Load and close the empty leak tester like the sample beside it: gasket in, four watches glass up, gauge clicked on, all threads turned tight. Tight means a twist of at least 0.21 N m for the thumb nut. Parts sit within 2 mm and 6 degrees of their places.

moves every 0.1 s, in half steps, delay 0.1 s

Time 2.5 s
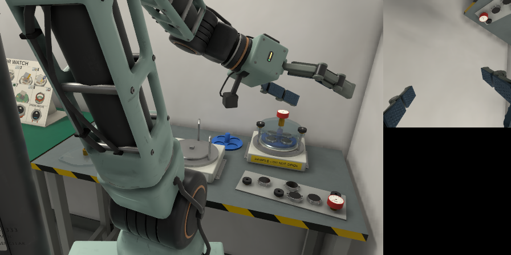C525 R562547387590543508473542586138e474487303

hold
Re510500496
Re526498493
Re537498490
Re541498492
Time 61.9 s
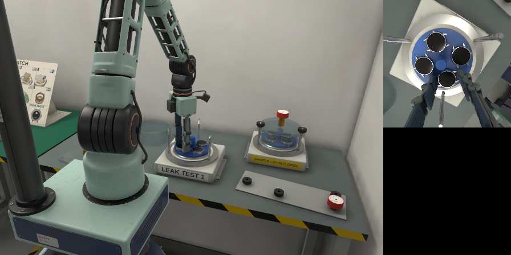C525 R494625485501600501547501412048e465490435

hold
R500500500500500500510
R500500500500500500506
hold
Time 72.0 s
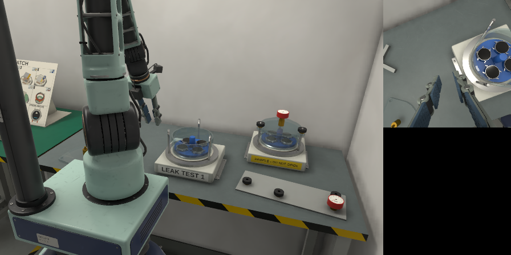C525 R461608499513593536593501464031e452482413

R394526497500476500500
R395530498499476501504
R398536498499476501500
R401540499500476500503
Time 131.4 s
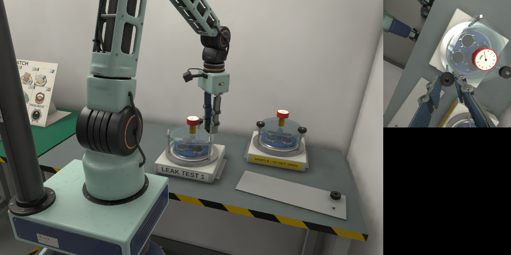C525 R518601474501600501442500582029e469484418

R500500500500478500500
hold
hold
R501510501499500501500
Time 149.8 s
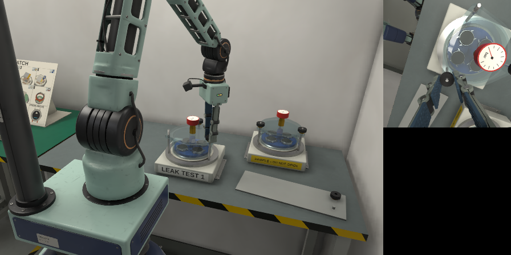C525 R518610474500600501466499594028e471486423

hold
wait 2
R500500500499532499500
R500500500499566499500e487502509
R500500500500586500500
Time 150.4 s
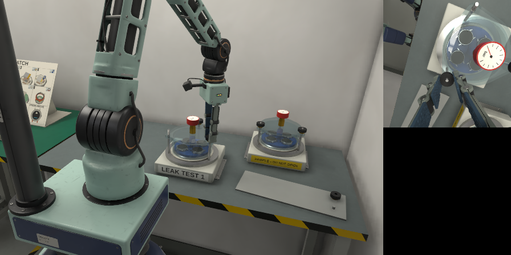C525 R518610474500600501482499598028e470486424

R500500500500598500500
R500500500500604500500
R500500500500606500500
R500500500500606500500
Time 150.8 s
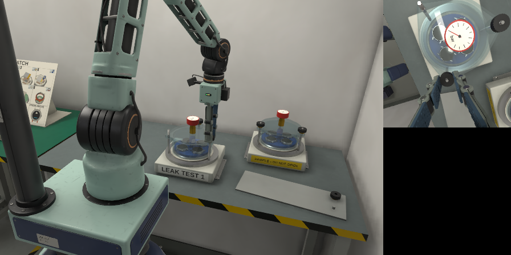C525 R518610474500600501552499585028e467487426

R500500500500606500500e482504516
R500500500500606500500
R500500500500606500500
R500500500500606500500
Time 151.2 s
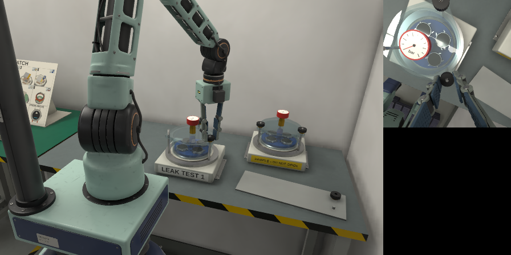C525 R518610474500600501599499513028e464487429

R500500500500606500500
R500500500500606500500e479510522
R500500500501606501500
R501500501501606501500
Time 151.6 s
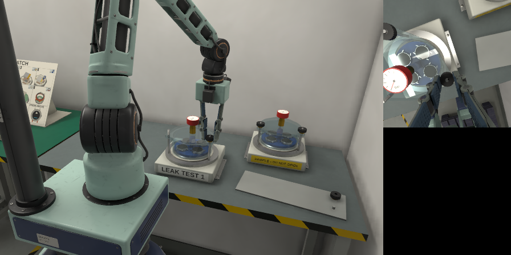C525 R517610474500600501584500446028e459489433

R501500501500604500500e473514527
R501500501500604500500
R500500500500606500500
R500500500500606500500
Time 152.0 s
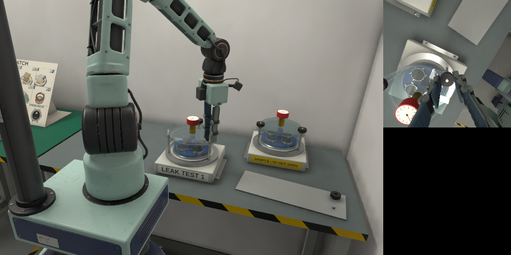C525 R517610474500600501521501402028e454492438

R500500500500606500500e466524534
R500500500500606500500
R500500500500606500500
R500500500500606500500
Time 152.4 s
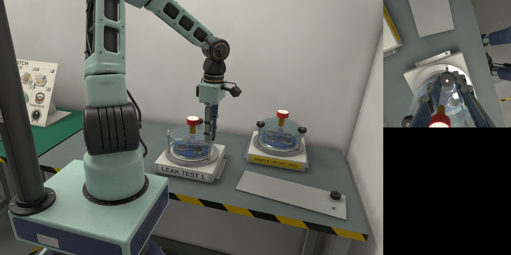C525 R517611474499600501445501417028e447497446

R500500500499604499500e464538544
R500500500499606499500
R500500500500606500500
R500500500500606500500e471548540
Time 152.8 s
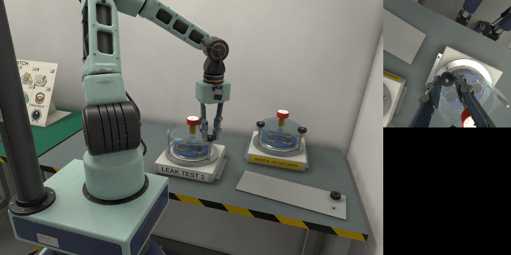C525 R517611474499600501402500481028e440505454

R500500500499606501500
R500500500499606501500
R500500500500606500500
R500500500500606500500
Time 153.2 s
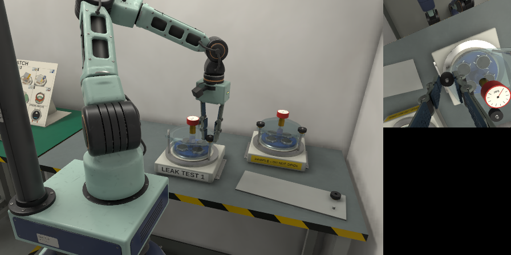C525 R517611474499600501417499556028e434515462

R500500500500602500500e483550532
R500500500500578500500
R500502500500550500500
R500502500499526501500
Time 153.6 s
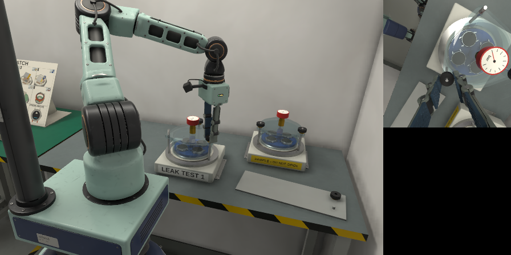C525 R517611474500600501467498594029e432523466

hold
hold
R499502499500500500510
R499500499500500500507
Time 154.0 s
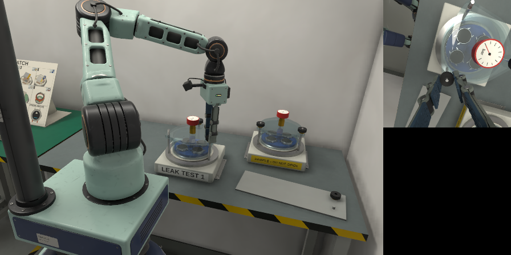C525 R517611474499600501474499596030e432523467

R500500500
R500500500
hold
hold
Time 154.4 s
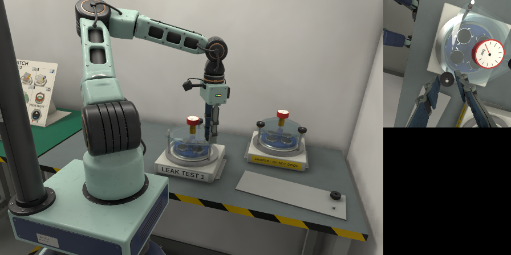C525 R517611474499600501474499596036e432523467

hold
R500500500500486500500
R500498500500470500500
R500498500500464500500
R500500500500464500500
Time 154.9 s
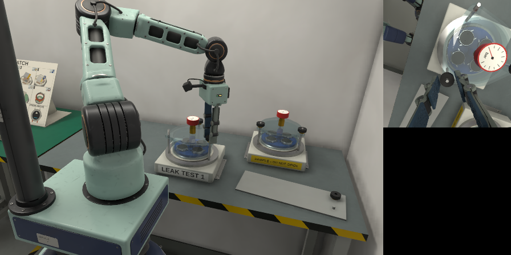C525 R517611474499600501460499592036e433521465

R500500500500466500500
R500500500501468499500
R500500500501480499500
R500500500
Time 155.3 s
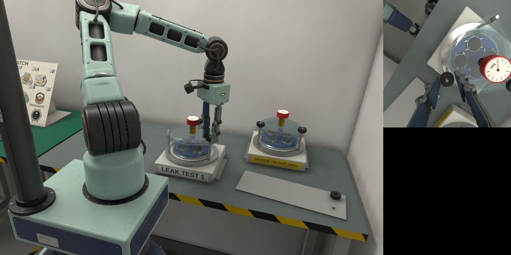C525 R517611474499600501439499579036e433517463

hold
R500500500500500500482
hold
hold
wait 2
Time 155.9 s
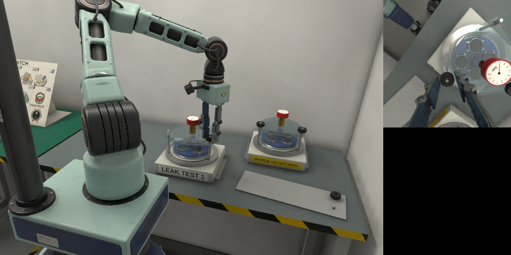C525 R517611474499600501439499579036e433517463

hold
hold
hold
hold
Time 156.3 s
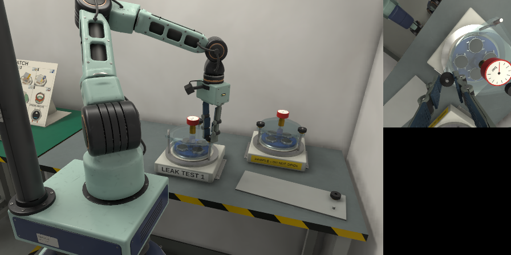C525 R517611474499600501439499579028e433517463

hold
R500500500500514500500e497514508
R500500500499530501500
R500500500500536500500
R501500501499538499500
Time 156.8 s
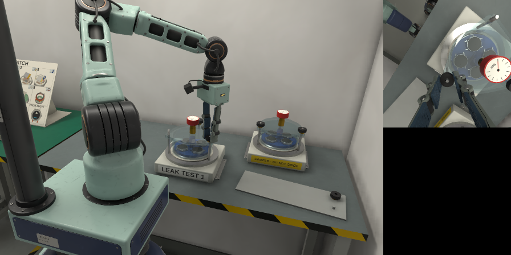C525 R517611474499600501449499586029e433520465

R501500501500540500500
R500500500500536500500
R500500500500522500500
hold
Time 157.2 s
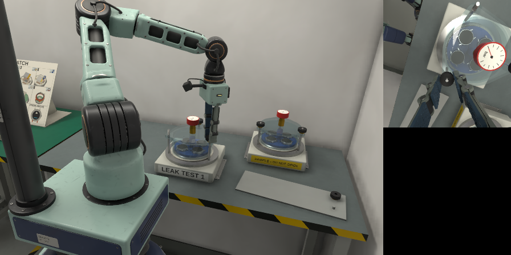C525 R517611474499600501473499596029e432523466

hold
R500500500500502500510
R500500500500502500507
hold
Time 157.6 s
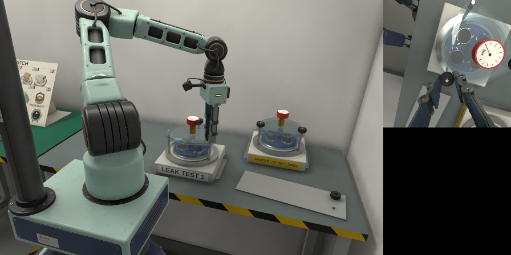C525 R517611474499600501474499596033e432523466

hold
hold
hold
R500502500500470500500
R500502500500436500500
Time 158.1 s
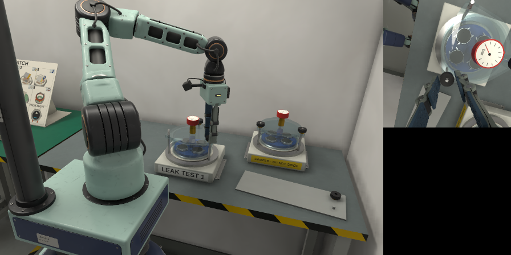C525 R517611474499600501459499591036e432522466

R500500500500416500500e511468479
R500498500500408500500
R500498500500402500500
R500500500500402500500
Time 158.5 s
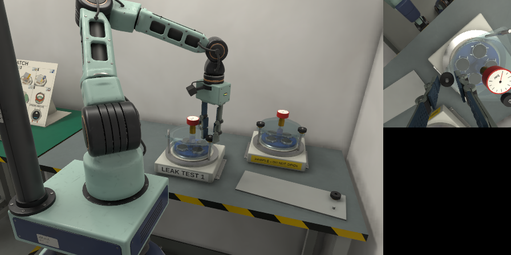C525 R517611474499600501415499552036e435514461

R500500500500410500500
R500496500501422499500e512470475
R500480500501452499500
R501464499500480500500
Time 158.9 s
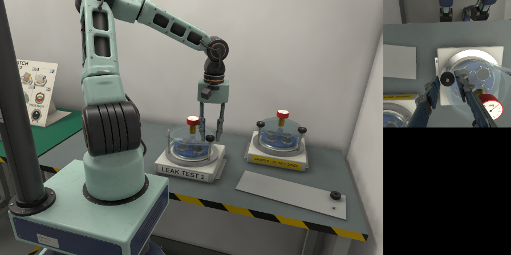C525 R517608474500600501400500499036e438507455

R510456496500484500500
R524458491500474500500
R547474484500468500500
R568492476499466501500
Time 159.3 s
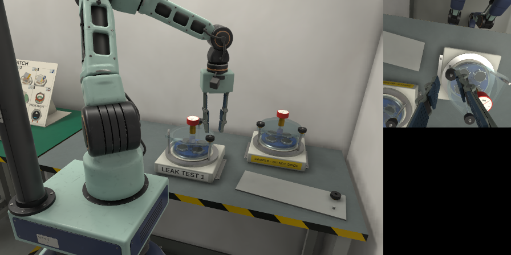C525 R523601472500600501402500482036e443502451

R575500475499464501500
R575500475500464500503
R576500474501464499500
R576504474501464499500
